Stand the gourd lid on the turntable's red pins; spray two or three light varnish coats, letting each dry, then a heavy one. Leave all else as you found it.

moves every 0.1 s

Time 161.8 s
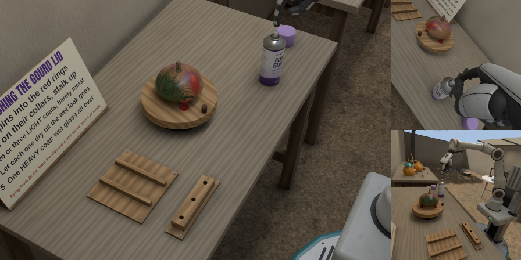C548 R579719559526597495405526518000t546611634i541656673m508557591r486553584l469553577e624658463

hold
hold
hold
hold
hold
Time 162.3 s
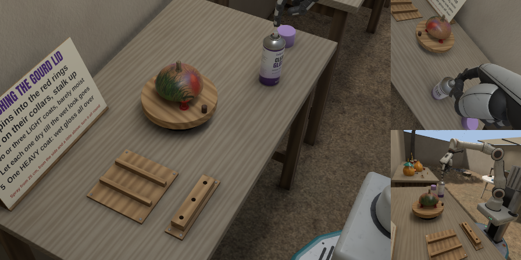C548 R579719559526597495405526518000t546611634i541656673m508557591r486553584l469553577e624658463

hold
hold
hold
hold
hold
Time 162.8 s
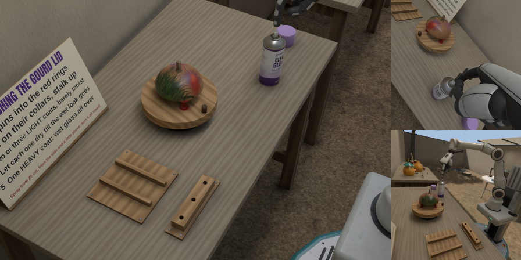C548 R579719559526597495405526518000t546611634i541656673m508557591r486553584l469553577e624658463

hold
hold
hold
hold
hold
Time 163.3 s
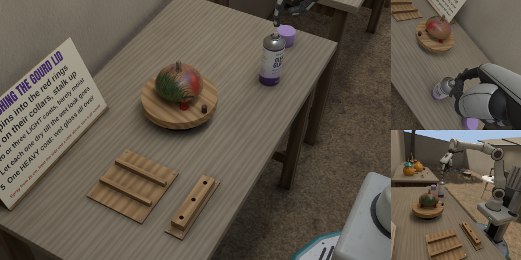C548 R579719559526597495405526518000t546611634i541656673m508557591r486553584l469553577e624658463

hold
hold
hold
hold
hold
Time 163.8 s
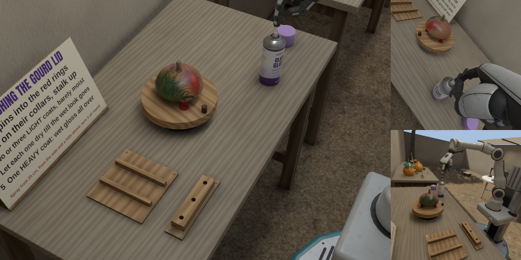C548 R579719559526597495405526518000t546611634i541656673m508557591r486553584l469553577e624658463

hold
hold
hold
hold
hold
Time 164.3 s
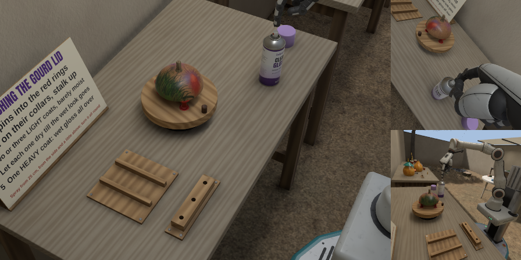C548 R579719559526597495405526518000t546611634i541656673m508557591r486553584l469553577e624658463

hold
hold
hold
hold
hold
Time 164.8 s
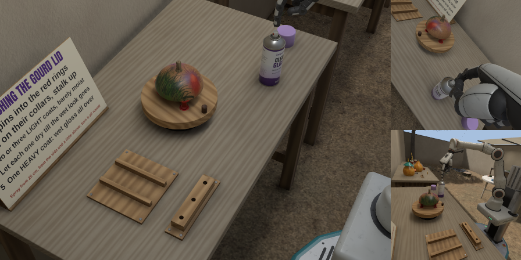C548 R579719559526597495405526518000t546611634i541656673m508557591r486553584l469553577e624658463

hold
hold
hold
hold
hold
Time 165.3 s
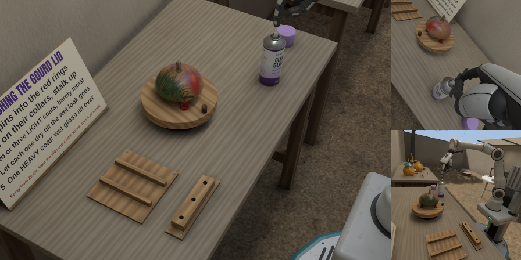C548 R579719559526597495405526518000t546611634i541656673m508557591r486553584l469553577e624658463

hold
hold
hold
hold
hold
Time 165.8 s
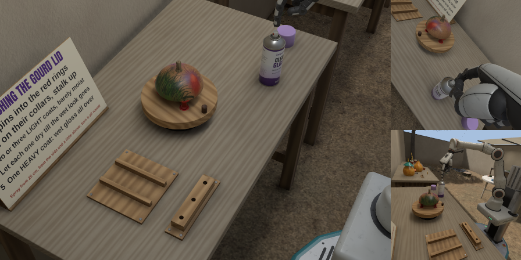C548 R579719559526597495405526518000t546611634i541656673m508557591r486553584l469553577e624658463

hold
hold
hold
hold
hold
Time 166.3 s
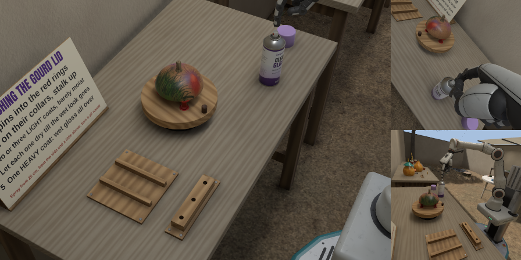C548 R579719559526597495405526518000t546611634i541656673m508557591r486553584l469553577e624658463

hold
hold
hold
hold
hold
